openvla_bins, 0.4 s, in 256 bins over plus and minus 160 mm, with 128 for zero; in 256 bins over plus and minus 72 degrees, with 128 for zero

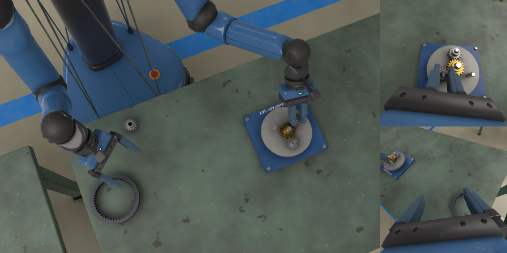R -171 105 1204, 63 47 62, -45 87 -20, 94. L 322 -22 1362, 15 80 58, -97 23 -6, 21. Base. Camera 1387, 1 -23 -97

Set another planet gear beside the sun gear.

128 128 128 128 128 128 255 128 128 128 128 128 128 99 128 128 128
